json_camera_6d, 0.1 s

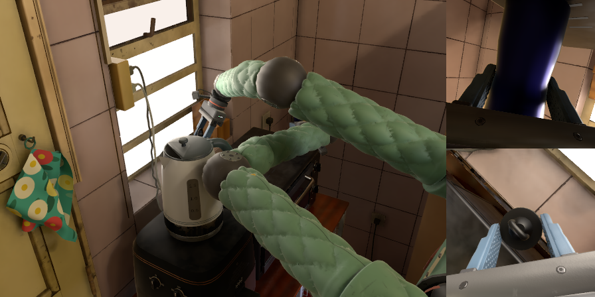R -80 -42 1472, -44 86 25, -42 -45 79, 52. L 289 -89 1514, -20 -15 97, -97 13 -18, 64. Camera 800, -3 -87 -50
{"right": {"position": [-0.080, -0.042, 1.472], "rotation": [-0.793, -0.242, -0.559, -0.419, -0.448, 0.790], "gripper": 0.052}, "left": {"position": [0.289, -0.089, 1.514], "rotation": [0.101, 0.979, 0.176, -0.975, 0.133, -0.180], "gripper": 0.064}}

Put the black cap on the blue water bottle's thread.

{"right": {"position": [-0.037, -0.076, 1.460], "rotation": [-0.794, -0.256, -0.552, -0.411, -0.443, 0.797], "gripper": 0.043}, "left": {"position": [0.289, -0.089, 1.514], "rotation": [0.102, 0.979, 0.177, -0.975, 0.134, -0.179], "gripper": 0.055}}
